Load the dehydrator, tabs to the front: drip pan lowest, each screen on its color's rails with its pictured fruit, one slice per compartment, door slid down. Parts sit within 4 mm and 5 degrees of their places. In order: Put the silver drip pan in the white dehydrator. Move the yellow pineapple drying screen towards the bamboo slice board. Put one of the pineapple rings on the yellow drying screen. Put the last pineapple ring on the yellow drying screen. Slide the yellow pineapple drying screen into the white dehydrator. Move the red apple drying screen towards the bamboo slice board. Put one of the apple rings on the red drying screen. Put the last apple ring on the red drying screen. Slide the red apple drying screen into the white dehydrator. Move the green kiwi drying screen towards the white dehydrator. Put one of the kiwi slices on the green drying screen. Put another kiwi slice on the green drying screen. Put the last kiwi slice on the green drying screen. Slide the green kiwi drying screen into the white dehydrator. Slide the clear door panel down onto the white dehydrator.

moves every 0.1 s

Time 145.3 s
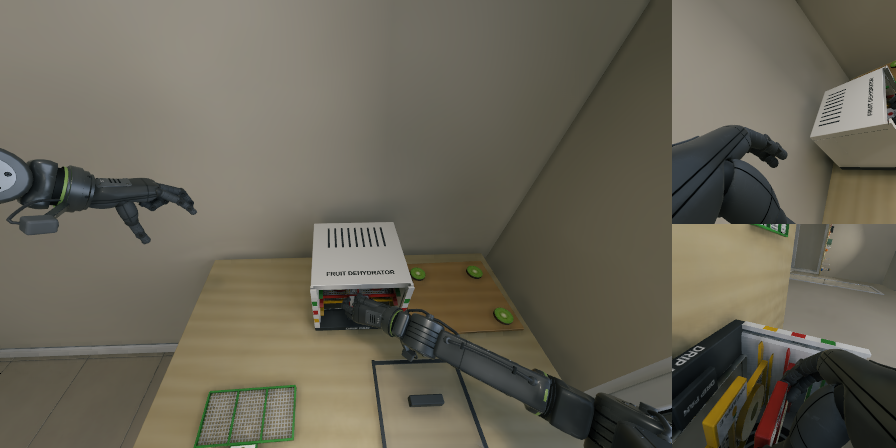C542 R518650337490555583401493492052t513506604i520572605m505569605r491536547l482535543e603609260 L423574333515598515433521429076t513506604i520416605m505416605r492467555l482467550e373552244

R501499504
R500499504
R500500504
R500500504
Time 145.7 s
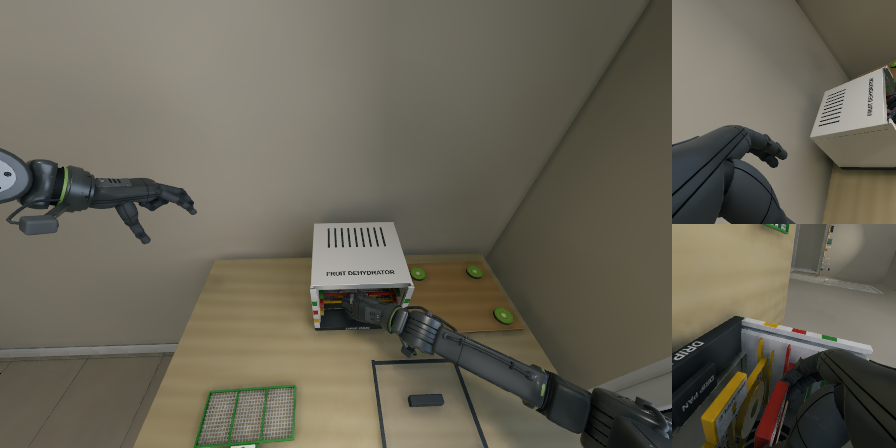C542 R517650339490555583401493492052t513506604i520572605m505569605r491536547l482535543e603608262 L423574333515598515433521429076t513506604i520416605m505416605r492467555l482467550e373552244

R501499503
R501499502
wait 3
Rt499507500i499494500
Rt500502500i500498500m500499500
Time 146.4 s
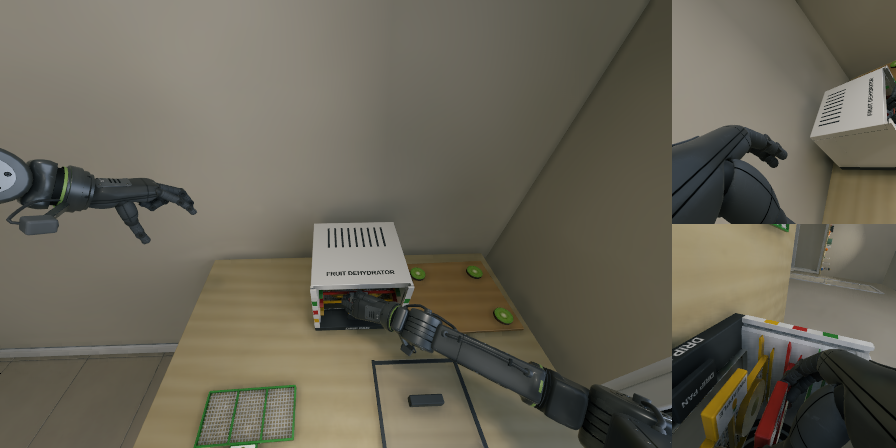C542 R517650340490555583401493492052t513506604i520572605m505569605r491536547l482535543e603608263 L423574333515598515433521429076t513506604i520416605m505416605r492467555l482467550e373552244

Rt500499500i500501500m500501500
Rt500499500i500501500m500502500
Rt500498500i500502500m500503500
Rt500498500i500502500m500503500
Rt500495500i500506500m500507500r500499501l500499501
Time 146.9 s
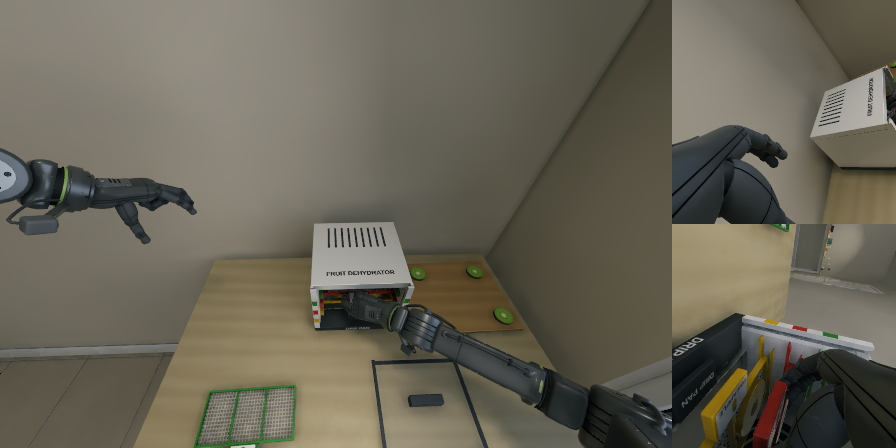C542 R517650340490555583401493492057t513503604i520575605m505572605r491536547l482535543e603608263 L423574333515598515433521429076t513506604i520416605m505416605r492467555l482467550e373552244

Rt500491500i500508500m500512500r500500503
Ri500507500r500498505l500499502
Rr500499503l501499505
Rt500499500r500498503l501499504
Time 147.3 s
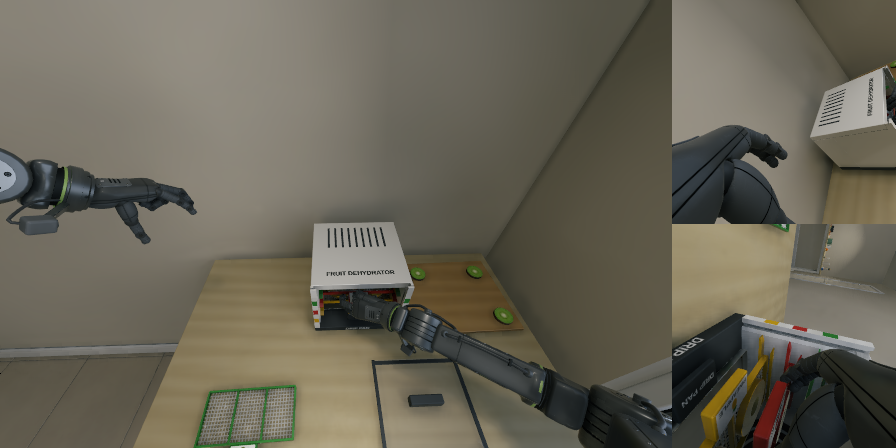C542 R517650340490555583401493492076t513495604i520583605m505583605r491534552l482534546e603608263 L423574333515598515433521429076t513506604i520416605m505416605r492467555l482467550e373552244

Rr500499503l500500503
Rl500500501
Rl500500501
Rr500500501l501499501
Rl500500501
R501499496l500500501
R501498488l500500501
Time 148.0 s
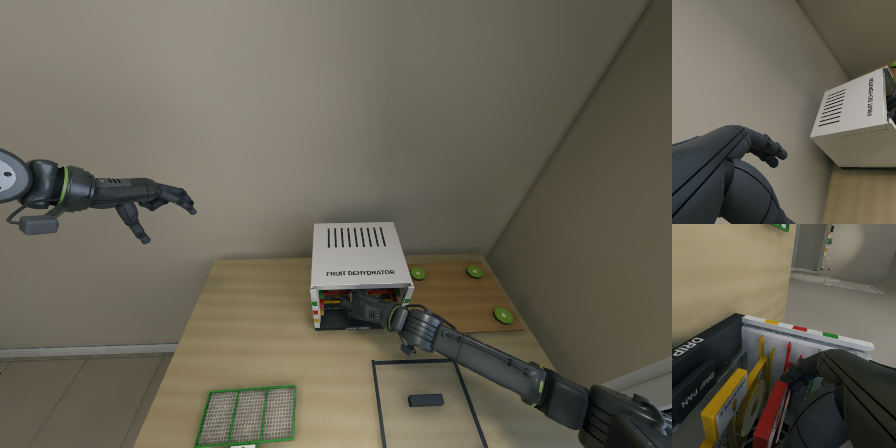C542 R517650340490555583401493492076t513495604i520583605m505584605r492533555l482533550e603608263 L423574333515598515433521429076t513506604i520416605m505416605r492467555l482467550e373552244

R501498478
R501497468
R501498462
R496498456498500500500
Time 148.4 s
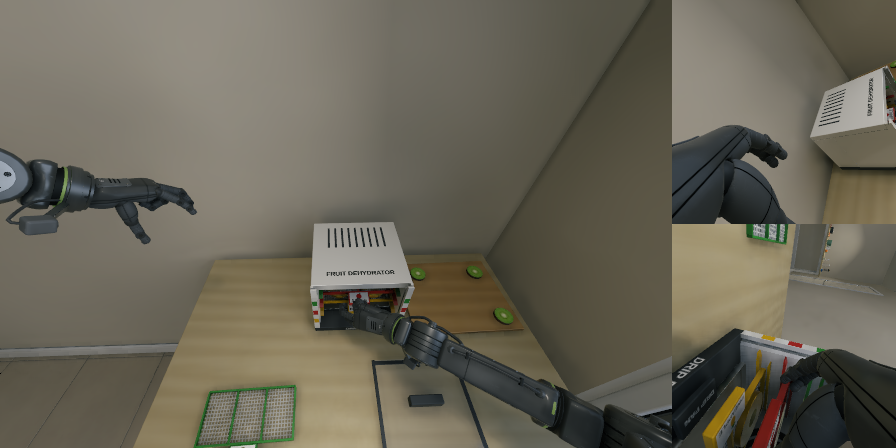C542 R518649331490555583401493492076t513495604i520583606m505584605r492533555l482533550e605610255 L423574333515598515433521429076t513506604i520416605m505416605r492467555l482467550e373552244

R488500452494500499500
R472504449487500498500
R456508448481500497500
R444511447477499497500
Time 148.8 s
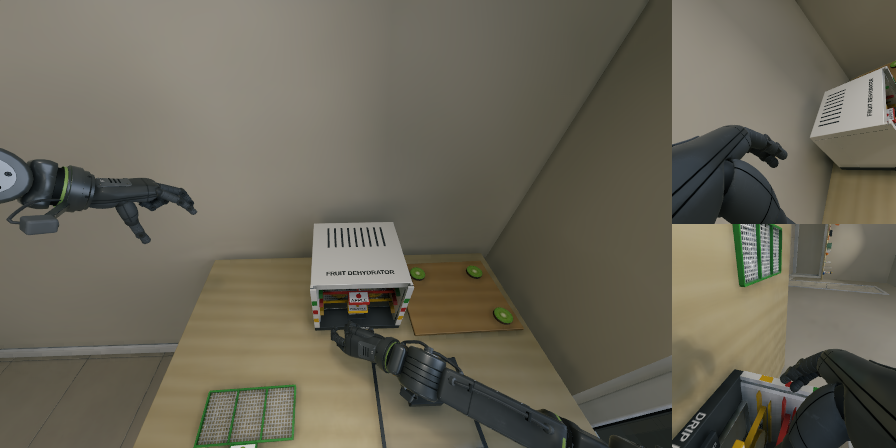C542 R510651315491564576400494493076t513495604i520583606m505584605r492533555l482533550e601614249 L423574334515598515433521429076t513506604i520416605m505416605r492467555l482467550e373552245

R439512447474499497500
R437513447473499497500
R437513446473499497500
R437513446473499497500
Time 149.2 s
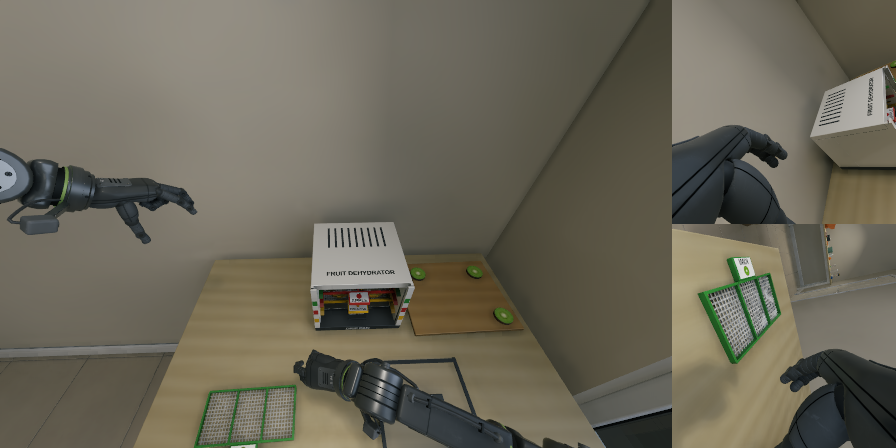C542 R490656297494584554400496494076t513495604i520583606m505584605r492533555l482533550e585624250 L423574333515598515433521429076t513506604i520416605m505416605r492467555l482467550e374552245

R437513446473499497500
R437514447473499497500
R438514448473499497500
R442512452475499497500
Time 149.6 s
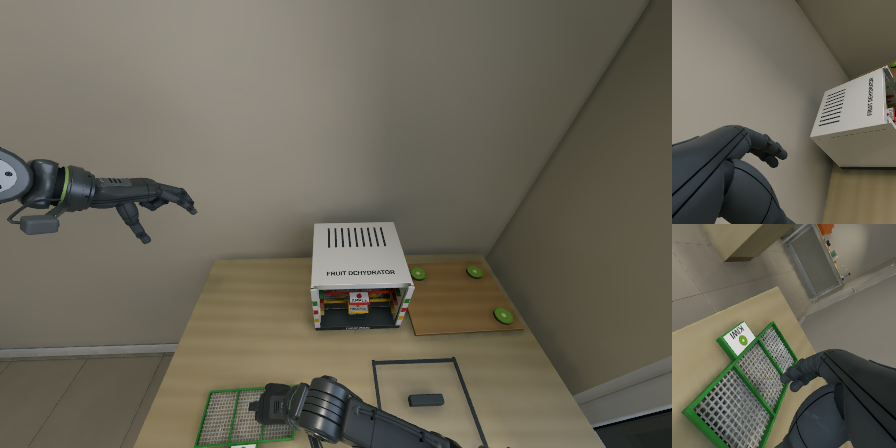C542 R469662279497597526400498494076t513495604i520583606m505584605r492533555l482533550e563630249 L423574334515598515433521429076t513506604i520416605m505416605r492467555l482467550e374552245

R448511456477499497500
R459508466482500498500
R471506475487500499500
R484503485492500500500
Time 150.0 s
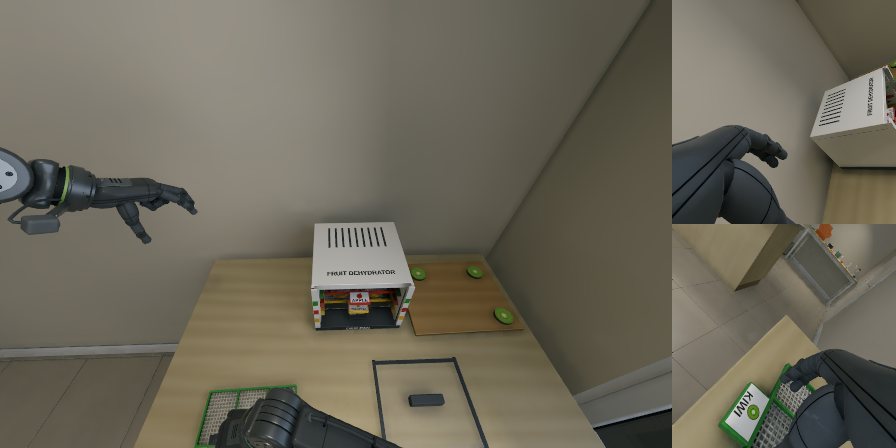C542 R454665266500600503400501493076t513495604i520583606m505584605r492533555l482533550e548630247 L424574334515598515433521429076t513506604i520416605m505416605r492467555l482467550e374552245

hold
hold
hold
hold
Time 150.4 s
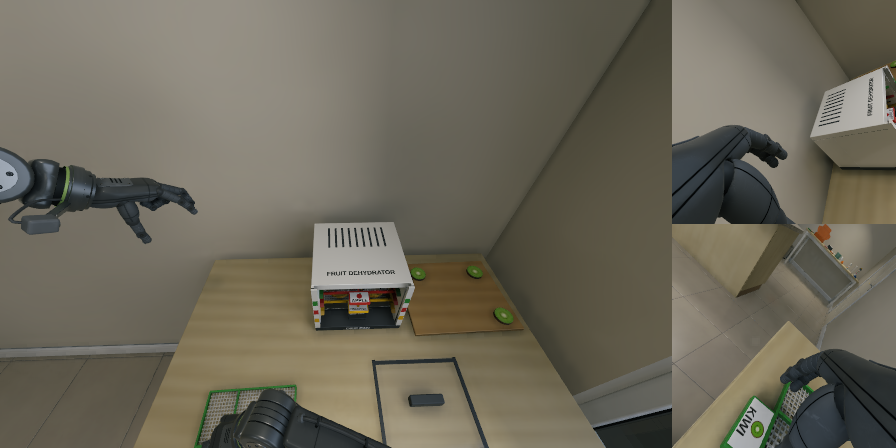C542 R452665264500600500400500493076t513495604i520583606m505584605r492533555l482533550e545630246 L424574334515598515433521429076t513506604i520416605m505416605r492467555l482467550e374552245

hold
R501509498
R502517496
R502523497
R502523498
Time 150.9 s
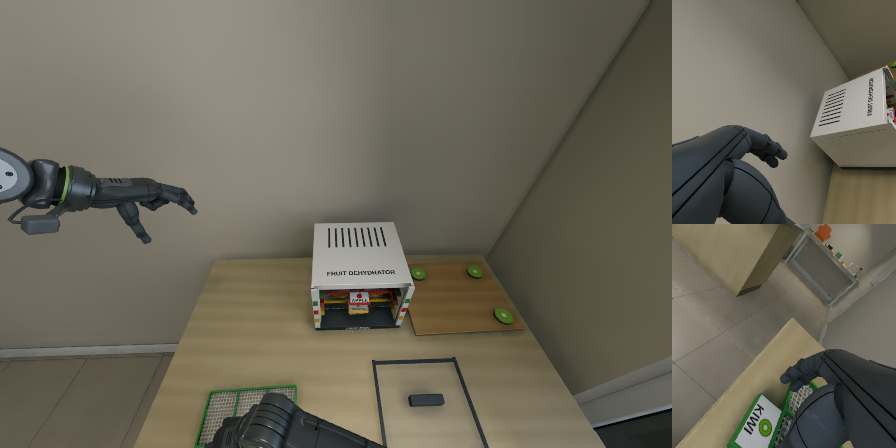C542 R452670263500600500400500493076t513495604i520583606m505584605r492533555l482533550e546630245 L424574334515598515433521429076t513506604i520416605m505416605r492467555l482467550e374552245

R501521500
R501518502
R501512502
hold
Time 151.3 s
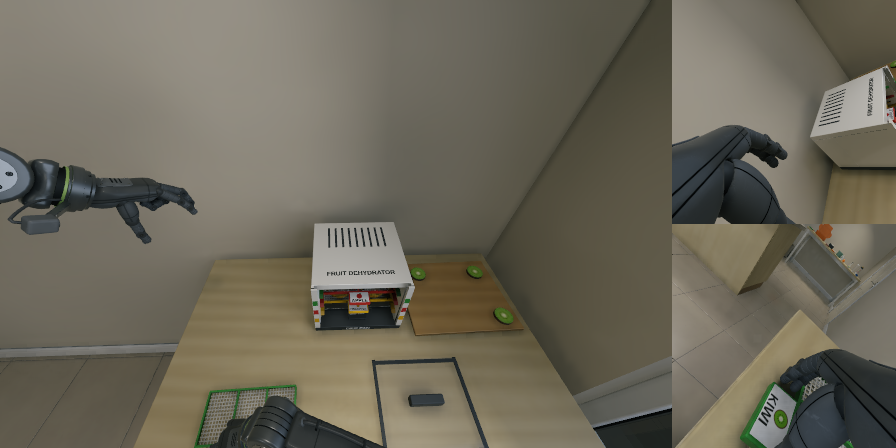C542 R452676264500600500400500493076t513495604i520583606m505584605r492533555l482533550e546630246 L424574334515598515433521429076t513506604i520416605m505416605r492467555l482467550e374552245

hold
hold
Rt500503500i500498500m500496500
Rt500505500i500496500m500494500
Rt500505500i500496500
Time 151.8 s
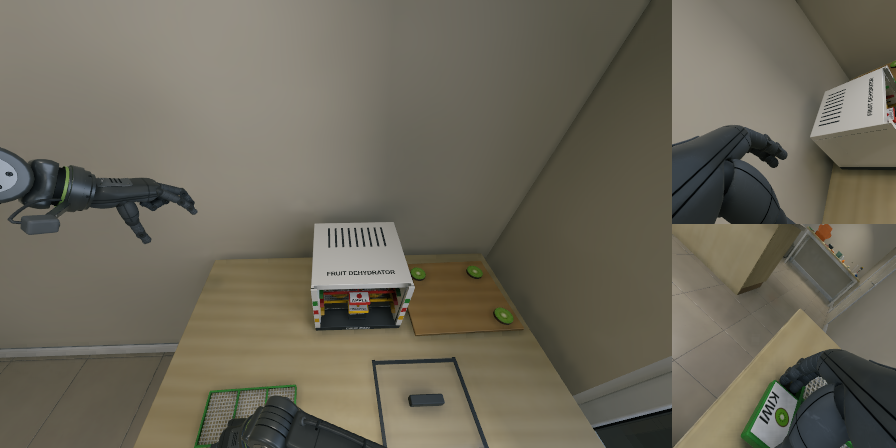C542 R452677264500600500400500493070t513498604i520580606m505581605r492533555l482533550e546630246 L424574334515598515433521429076t513506604i520416605m505416605r492467555l482467550e374552245

Rt500505500i500496500m500494501
Rt500505500i500496500m500494501
Rt500505500i500496500
Rt500505500i500496500m500495500
Rt500505500i500496500m500495500
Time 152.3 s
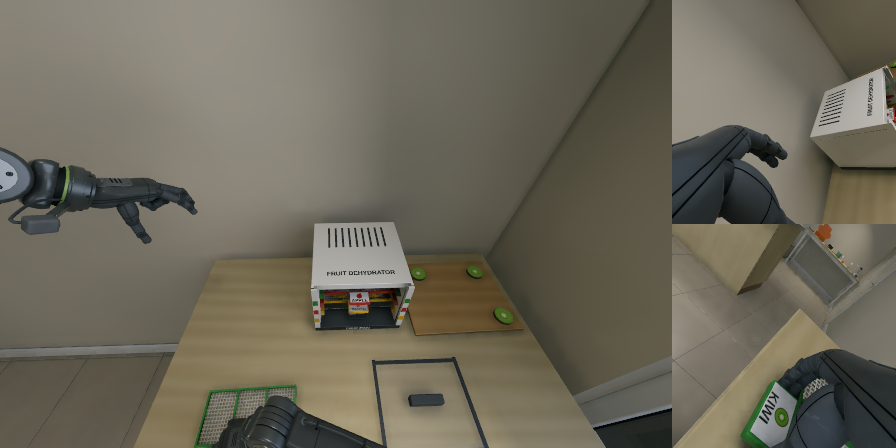C542 R452676264500600500400500493060t513504604i520575606m505578605r492533555l482533550e546630246 L424574334515598515433521429076t513506604i520416605m505416605r492467555l482467550e374552245

Rt500505500i500496500m500495500
Rt500499500i500501500m500495500
Rt500499500m500495500
Rm500495500
Rt500508500i499497500m500497500l500500499
Rt501521498i499490500m500491499r500501498l500500498
Rt502533494i499484499m500485498r500500497
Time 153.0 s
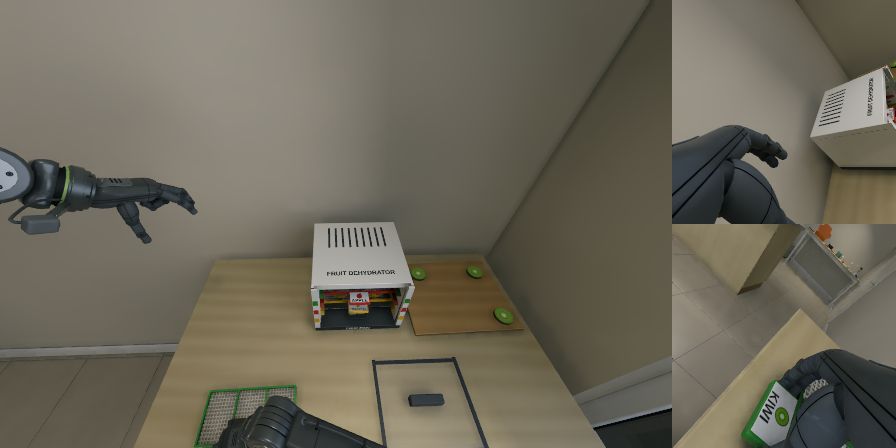C542 R452676264500600500400500493054t513507604i520574606m505574605r492534555l482533549e546630246 L424574334515598515433521429076t513506604i520416605m505416605r492467555l482467550e374552245

Rt502534493i499483499m500483497l501500498
Rt502534492i499481498m500481496r500500498l501501498
Rr500500498
Rr500500498l500500498
Rr500500498l500500498
hold
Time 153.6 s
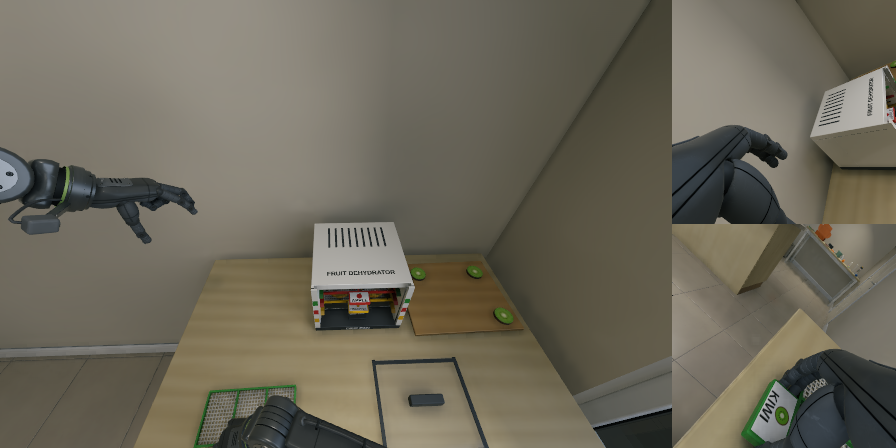C542 R452676264500600500400500494052t513508605i520573606m506573605r492534550l482534545e546630246 L424574334515598515433521429076t513506604i520416605m505416605r492467555l482467550e374552245

Rr500501498l500500498
hold
R501496498502500500500
R501487498504500500500
R506478501506500500500m499482496r500501499l500501499
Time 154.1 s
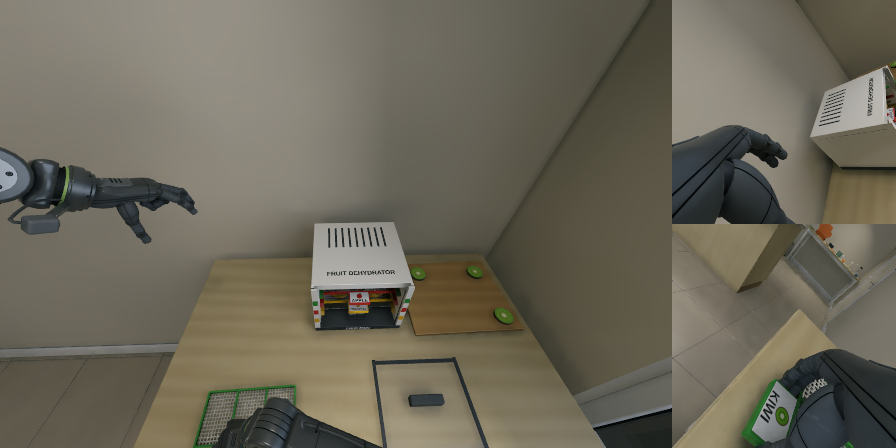C542 R452674264500600502400500494052t512508605i520573605m506573605r492534548l482534544e546630245 L424574334515598515433521429076t513506604i520416605m505416605r492467555l482467550e374552245

R515472507507500501500
R530476518506500501500
R546485531
R558494541502501500500
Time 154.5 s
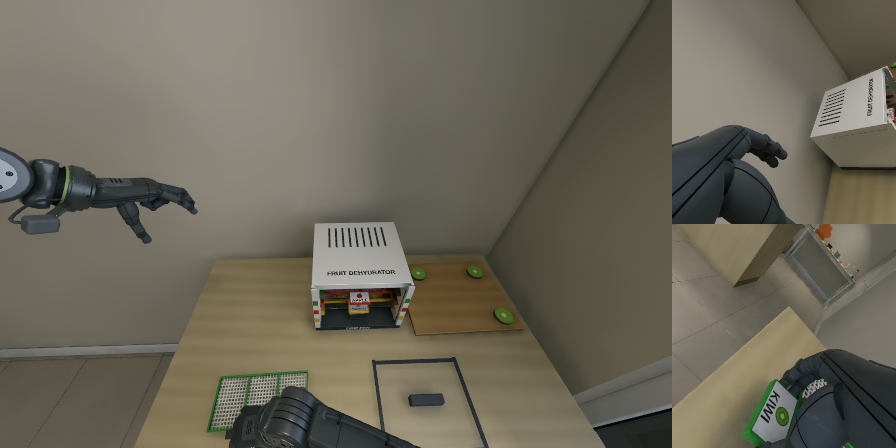C542 R460668269499600508400500494052t512508605i520573605m505573605r492535548l482535543e554631247 L424574334515598515433521429076t513506604i520416605m505416605r492467555l482467550e374552245

R565499546
R565502546500502500500
R561505543499502499500e546488515
R549510535497502499500 L501499498
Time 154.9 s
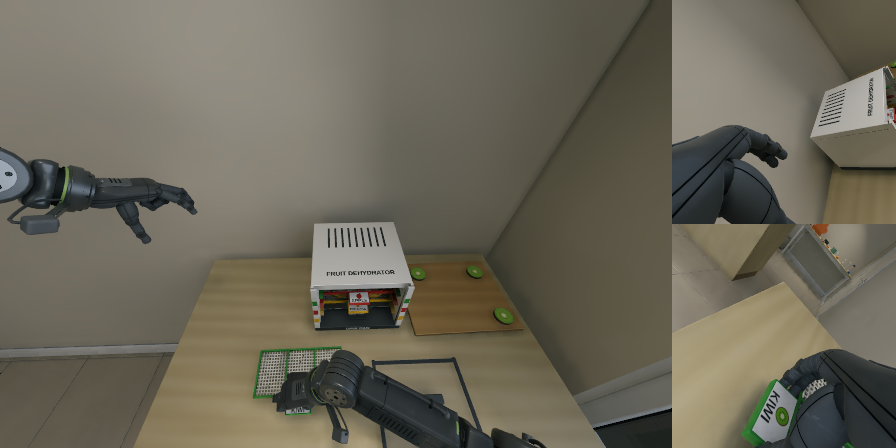C542 R483669286499600508400500496052t512508605i520573605m505573605r492535548l482535543e571628253 L423574333515598515433521429076t513506604i520416605m505416605r492467555l482467550e374552245

R533517524496501499500
R518520513495500500500
R508520506495500500500
R504515502496500500500t504534491r500501499
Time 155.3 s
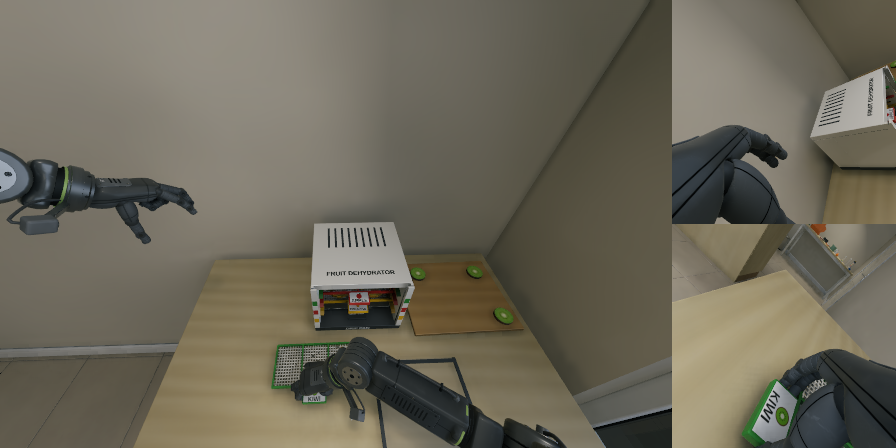C542 R489675291500600502400500496052t512508605i520573605m505573605r492535548l482535543e576626256 L423574333515598515433521429076t513506604i520416605m505416605r492467555l482467550e374552244

hold
hold
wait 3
Rt501526495i499486499m499486498
Rt500509500i500495500m500495500
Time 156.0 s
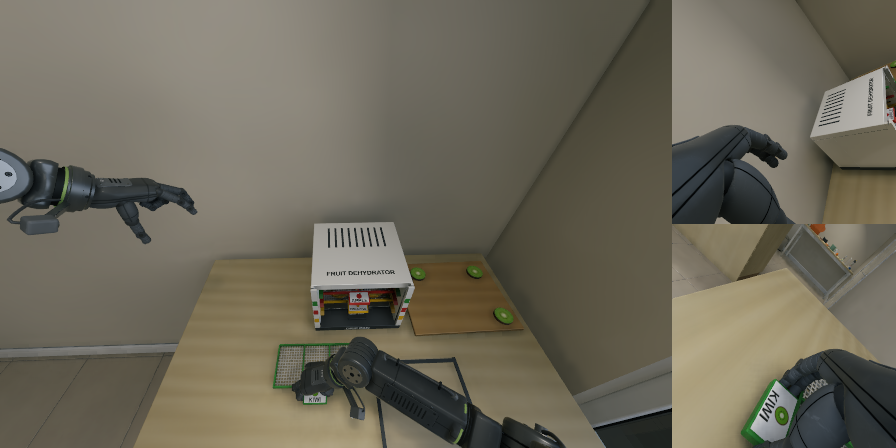C542 R489676291500600501400500496052t514508605i520573605m505573605r492536547l482535543e576626256 L423574333515598515433521429076t513506604i520416605m505416605r492467555l482467550e374552245

Rt500499500i500501500m500501500
Rt500499500i500502500m500502500
Rt500499500i500502500m500503500
R500500499t500499500i500503500m500503500
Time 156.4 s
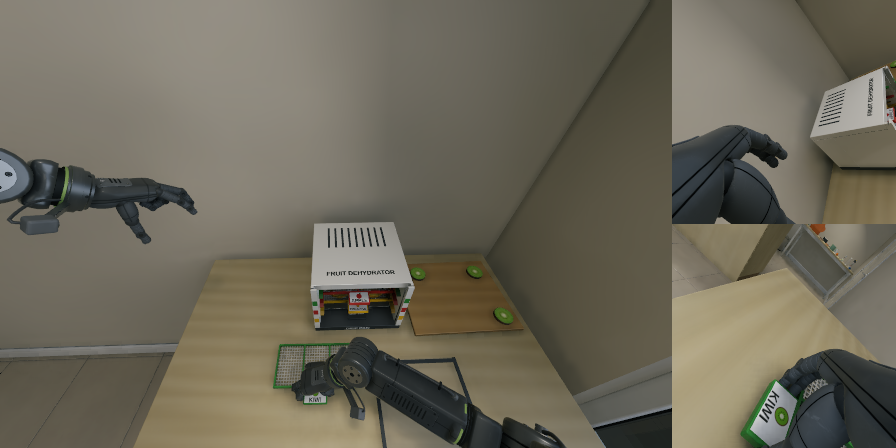C542 R489676291500600501400500496057t513505605i520575605m505575605r492536547l482535543e576626256 L423574333515598515433521429076t513506604i520416605m505416605r492467555l482467550e374552245

Rt500495499i500505500m500506500r500499501l500500501
Rt500490499i500511500m500513500l500499503
Rt499490500m500516500r500498505
Rt499494500m500514499r500499504l501499504
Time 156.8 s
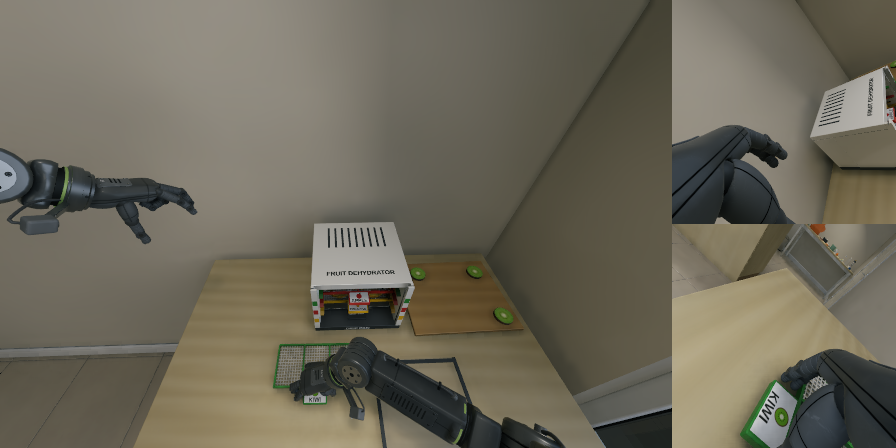C542 R489676291500600501400500496080t513495604i520586605m505589605r492534550l481534546e576626256 L423574333515598515433521429076t513506604i520416605m505416605r492467555l482467550e374552245

Ri500499500m500509499l500500503
Ri500498500m500499500r500500502
Ri500498500m500493501
Rm500491501r500500502l500500501
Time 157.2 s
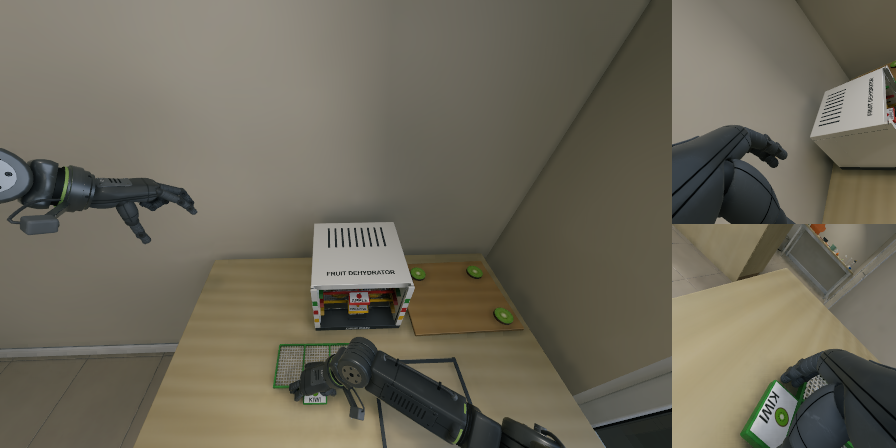C542 R489677291500600501400500496080t512495604i520584605m505590605r492534552l481534548e576626256 L423574333515598515433521429076t513506604i520416605m505416605r492467555l482467550e374552245

Rr500500503l501499502
Rm500495500
Rm500496500
hold
R501497499
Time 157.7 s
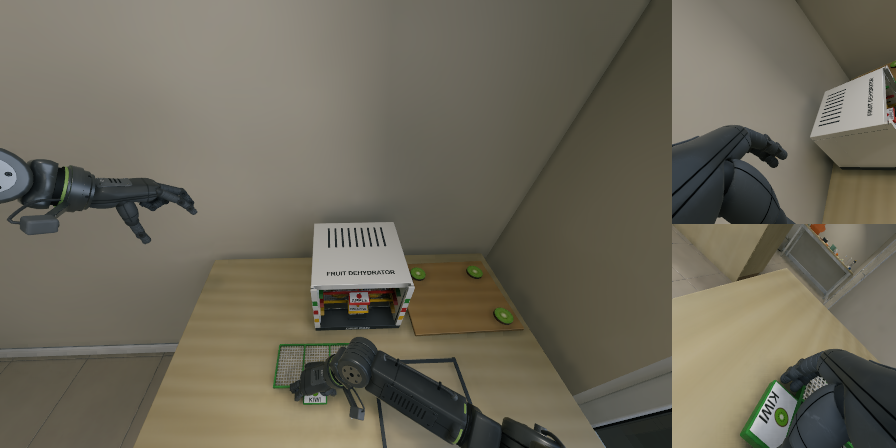C542 R489676291500600501400500496076t512494604i520584605m505584605r492534555l482533550e576626256 L423574333515598515433521429076t513506604i520416605m505416605r492467555l482467550e374552245

R502487499
R505475500500501500500
R518467505500505500500m500501500
R536467510500510500500
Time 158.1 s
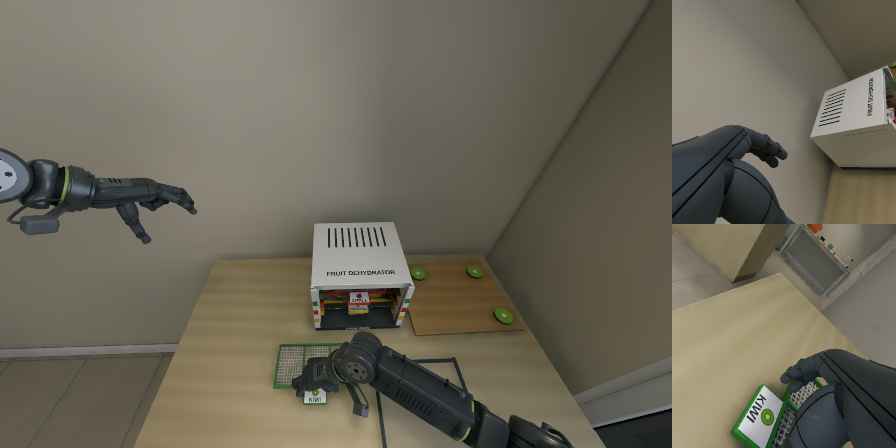C542 R492669292500600501400500499076t512494604i520584605m505583605r492534555l482533550e578625257 L423574333515598515433521429076t513506604i520416605m505416605r492467555l482467550e374552245

R557476517500516500500
R573486522499520500500
R582493526499523500500
R586496528500524500500e553470476
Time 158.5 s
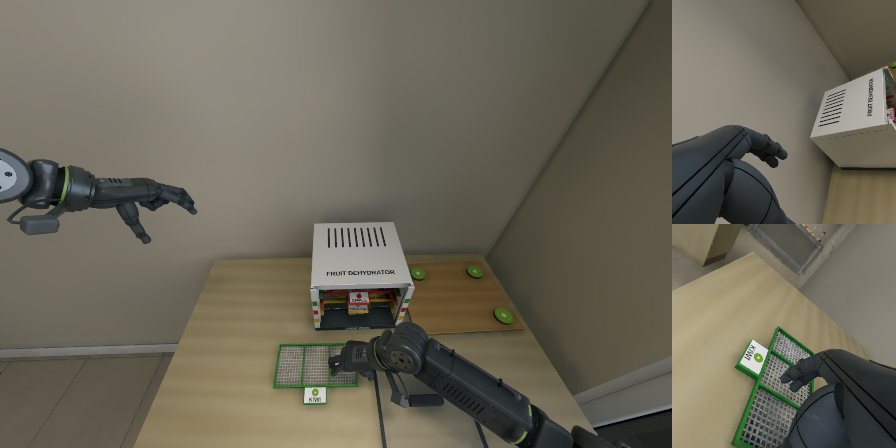C542 R511664298500600500402500518076t512494604i520584605m505583605r492534555l482533550e594618252 L423574333515598515433521429076t513506604i520416605m505416605r492467555l482467550e374552245

R586497528500524500500
R586497527501524500500
R586497527500524499500
R586497528500524499500
